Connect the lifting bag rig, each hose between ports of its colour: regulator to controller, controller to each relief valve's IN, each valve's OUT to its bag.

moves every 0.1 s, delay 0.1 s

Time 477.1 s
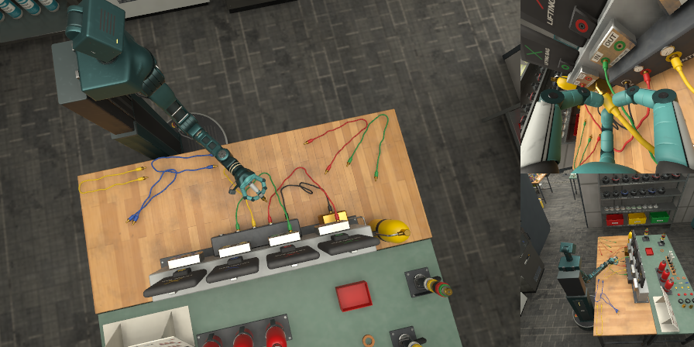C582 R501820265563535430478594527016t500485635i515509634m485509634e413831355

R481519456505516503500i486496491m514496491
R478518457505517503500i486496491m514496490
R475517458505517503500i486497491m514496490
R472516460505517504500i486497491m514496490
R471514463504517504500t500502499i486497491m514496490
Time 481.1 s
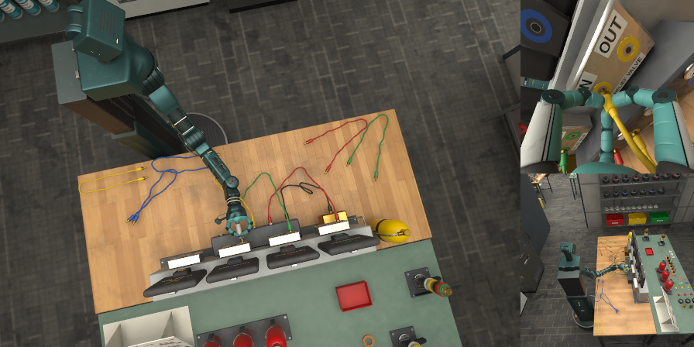C582 R478833223519541411491591540015t500487634i515508634m485508633e425820334

Ri487498492m514497492
Ri487498492m514497492
Ri487498493m514497492
Ri487498493m514497492
Ri487498493m514497492
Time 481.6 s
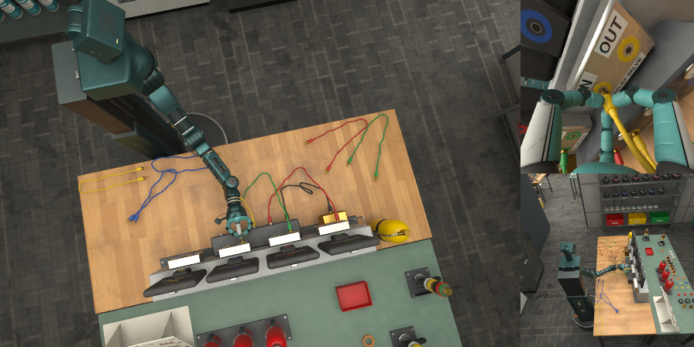C582 R478833223519541411491591540014t500487634i515508633m486508633e425820334

R500500499t500505496i482495488m518494487
R501501500t500513489i474489476m526489475
R501502500t500517485i470487469m530487468
R501502499i470486470m530486469
R501502497t500517486i470486470m530486469
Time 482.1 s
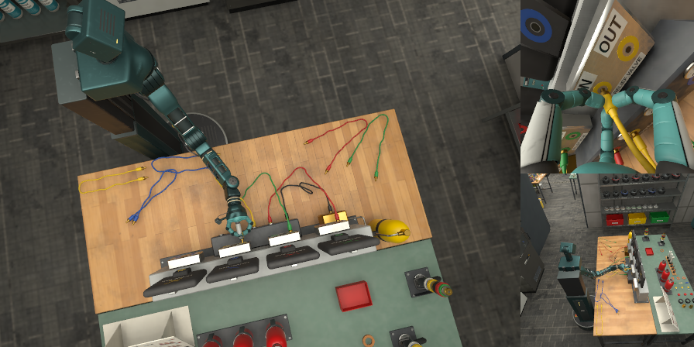C582 R478833223518541411491591540014t500487633i515508633m486508633e425820334

R502501495i470486470m530486469
R502501493t500516486i470487470m530487469
R502502493t500516487i471487471m529487470
R502502494t500515488i472488473m529488471
Ri472488473m528488472
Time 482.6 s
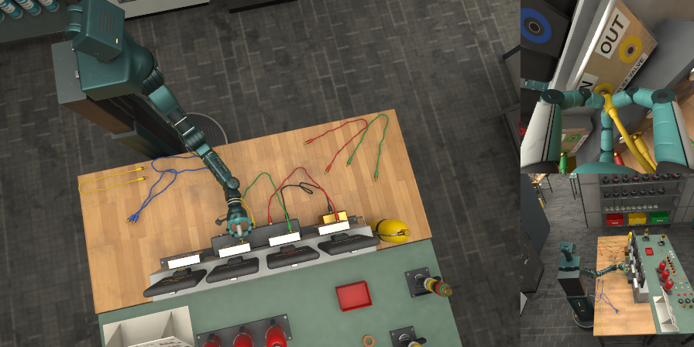C582 R479833222518541410491591540014t500487633i515508633m486508634e426819332

Ri472488474m528488472
Rt500514488i472488474m528488472
Ri472488474m528488472
Ri472488474m528488472
Rt500514489i472488474m528488472
R501501497t500510493i480491485m520491484
R500500499t500502498i494497497m506497497
R500500500t500499500i500500501m500500501
R500500500t500498500i501500500m499501500
